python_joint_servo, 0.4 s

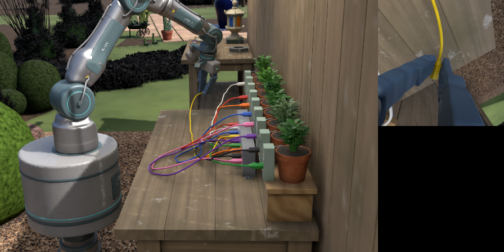R joints -34 32 89 14 61 -15, 490 370 113, -14 17 -98, -65 73 22, 12. Torso joints 106. Base. Camera 425 -1588 610, 0 95 -31, 100 -1 -3
arm.servo_j([-0.586, 0.557, 1.554, 0.252, 1.064, -0.262])
arm.gripper.move(0.012)
torso.move(0.106)
base.move(0.000, 0.000, 0.000)

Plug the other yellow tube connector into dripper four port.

arm.servo_j([-0.535, 0.477, 1.582, 0.250, 1.038, 0.119])
arm.gripper.move(0.000)
